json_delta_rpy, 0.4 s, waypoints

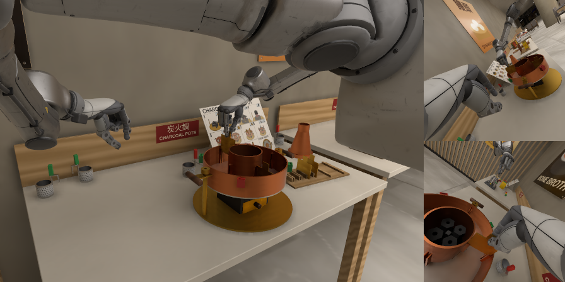R 648 -66 236, -1 13 -99, 3 99 13, 0, tips 18 44 134, 18 57 136, 7 49 67, -12 47 60. L 547 360 319, 18 -38 -91, -38 82 -42, 8, tips 16 -33 134, 17 -67 136, 7 -47 80, -11 -43 71. Base. Camera -161 586 577, 76 -55 -34, -57 -82 3

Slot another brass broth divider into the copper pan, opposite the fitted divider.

{"right": {"position": {"x": 0.0, "y": 0.0, "z": -38.7}, "thumb": {"thumb_x": 4.0, "thumb_y": 36.0, "thumb_z": -20.0}, "index": {"index_x": 8.0, "index_y": -39.1, "index_z": -24.1}, "middle": {"middle_x": 0.0, "middle_y": -0.8, "middle_z": 0.5}, "ring": {"ring_x": 0.0, "ring_y": 0.1, "ring_z": 0.0}}, "left": {"position": {"x": 0.0, "y": -0.2, "z": 0.0}, "grip": 0.07, "thumb": {"thumb_x": 0.0, "thumb_y": -0.3, "thumb_z": -0.4}, "index": {"index_x": -0.1, "index_y": 0.1, "index_z": 0.0}, "middle": {"middle_x": 0.0, "middle_y": 0.0, "middle_z": 0.1}, "ring": {"ring_x": 0.0, "ring_y": -0.2, "ring_z": -0.3}}, "base": {"forward": 0.0, "left": 0.1, "turn_left": 0.0}}
